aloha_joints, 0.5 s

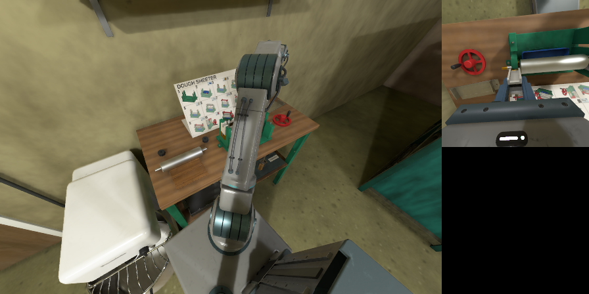R joints 50 34 -13 71 7 76 -54, 377 -500 197, 0 0 -100, 14 99 0, 25. Torso joints 478. Base. Head -38 50. Camera -16 102 635, 51 -40 -76, -62 -78 0
[0.870, 0.599, -0.226, 1.235, 0.127, 1.320, -0.949, 0.23, 0.478, 0.000, 0.000, 0.000, -0.668, 0.868]

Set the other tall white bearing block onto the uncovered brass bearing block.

[0.867, 0.609, -0.224, 1.250, 0.129, 1.296, -0.947, 0.00, 0.478, 0.000, 0.000, 0.000, -0.668, 0.868]
